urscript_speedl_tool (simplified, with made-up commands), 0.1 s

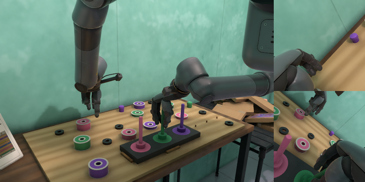R 86 351 745, 1 100 1, -55 -1 84, 17, tips 17 30 123, 25 64 125, 6 64 124, -13 40 66. L -171 364 889, -1 100 0, 41 1 -91, 67, tips 17 -5 124, 27 -88 125, 6 -88 125, -13 -40 66. Camera 447, 0 31 95, 100 0 0

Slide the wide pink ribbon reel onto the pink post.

right: speedl(in_tool([0.002, -0.008, 0.003, 0.01, 0.00, -2.27]), a=5)
right: rq_move(208)
right: set_thumb([0.000, 0.000, 0.000])
right: set_index([0.000, 0.000, 0.000])
right: set_middle([0.000, 0.000, 0.000])
right: set_ring([0.000, 0.000, 0.000])
left: speedl(in_tool([-0.001, 0.000, 0.000, 0.00, 0.00, 0.00]), a=5)
left: rq_move(77)
left: set_thumb([0.000, 0.000, 0.000])
left: set_index([0.000, 0.000, 0.000])
left: set_middle([0.000, 0.000, 0.000])
left: set_ring([0.000, 0.000, 0.000])
